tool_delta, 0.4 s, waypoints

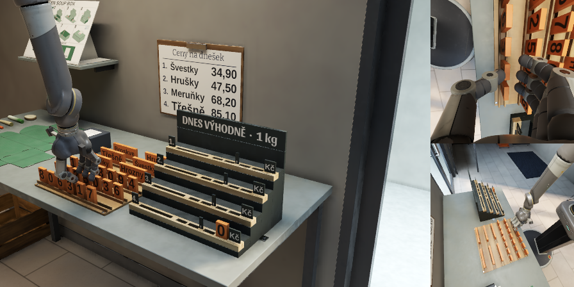R -446 571 1254, -7 96 26, 60 -17 78, 20, tips 0 -6 173, 30 37 178, 0 37 178, -30 37 178. Camera 1517, 0 34 94, 100 0 0

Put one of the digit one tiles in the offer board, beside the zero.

R492494531500500500500t500500500i500500500m500500500r500500500
